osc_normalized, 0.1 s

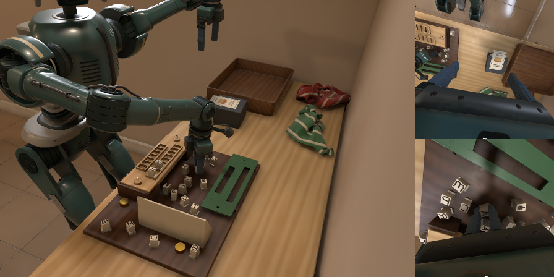R 466 -21 39, 0 0 -100, 63 -78 0, 17. L 356 278 335, 0 0 -100, 0 100 0, 110. Base. Camera 781 -811 715, -29 78 -55, 92 38 6

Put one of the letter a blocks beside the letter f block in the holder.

[0.000, 0.000, 0.055, 0.000, 0.000, 0.000, 1.00, 0.000, 0.000, 0.000, 0.000, 0.000, 0.000, -1.00, 0.000, 0.000, 0.000]
